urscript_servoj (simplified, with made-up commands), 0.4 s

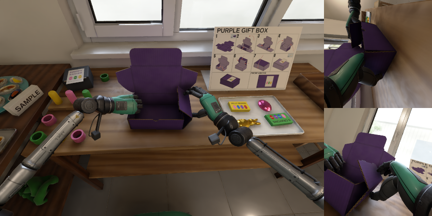R joints 7 47 -25 110 63 4 -6, 536 -141 81, 60 54 -59, 64 12 76, 70, tips 15 4 124, 21 89 125, 4 89 125, -12 89 122, -27 89 109. L joints 30 32 -30 98 -113 49 92, 570 92 25, 67 -12 -74, 10 99 -7, 3, tips 15 -38 123, 22 -56 124, 5 -56 125, -12 -57 121, -28 -57 110. Torso joints 215. Base. Head -3 40. Camera 150 -6 501, 66 -5 -75, -6 -100 1
right: servoj([0.1211, 0.8151, -0.4319, 1.9275, 1.0910, 0.0678, -0.1120])
right: rq_move(70)
right: set_thumb([0.015, 0.004, 0.124])
right: set_index([0.021, 0.089, 0.125])
right: set_middle([0.004, 0.089, 0.125])
right: set_ring([-0.012, 0.089, 0.122])
right: set_little([-0.027, 0.089, 0.109])
left: servoj([0.5186, 0.5583, -0.5191, 1.7017, -1.9748, 0.8607, 1.6007])
left: rq_move(246)
left: set_thumb([0.015, -0.038, 0.123])
left: set_index([0.022, -0.056, 0.124])
left: set_middle([0.005, -0.056, 0.125])
left: set_ring([-0.012, -0.057, 0.121])
left: set_little([-0.028, -0.057, 0.110])
set_torso([0.215])
set_base([0.000, 0.000, 0.0000])
set_head([-0.0598, 0.6943])

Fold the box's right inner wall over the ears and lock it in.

right: servoj([0.3187, 0.8855, -0.6402, 1.8796, 0.9624, 0.0923, -0.1388])
right: rq_move(78)
right: set_thumb([0.015, 0.007, 0.124])
right: set_index([0.022, 0.089, 0.125])
right: set_middle([0.004, 0.086, 0.125])
right: set_ring([-0.012, 0.086, 0.122])
right: set_little([-0.027, 0.090, 0.109])
left: servoj([0.5033, 0.5516, -0.5232, 1.6819, -1.9734, 0.8336, 1.5698])
left: rq_move(255)
left: set_thumb([0.020, -0.073, 0.104])
left: set_index([0.020, -0.040, 0.117])
left: set_middle([0.005, -0.045, 0.120])
left: set_ring([-0.012, -0.053, 0.119])
left: set_little([-0.027, -0.054, 0.109])
set_base([0.000, 0.000, -0.0001])
